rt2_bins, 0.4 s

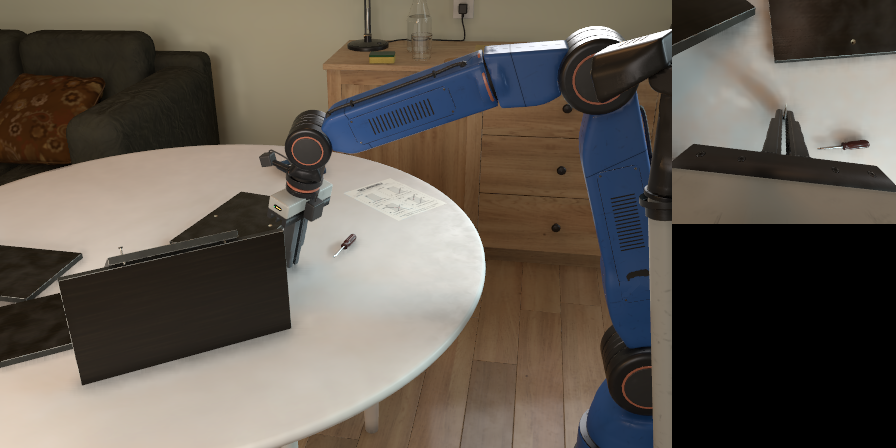R 752 414 762, 26 10 -96, 35 -94 0, 7. Camera -438 980 1457, 79 -45 -43, -51 -86 -4

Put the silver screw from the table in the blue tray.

0 153 113 174 133 126 115 241
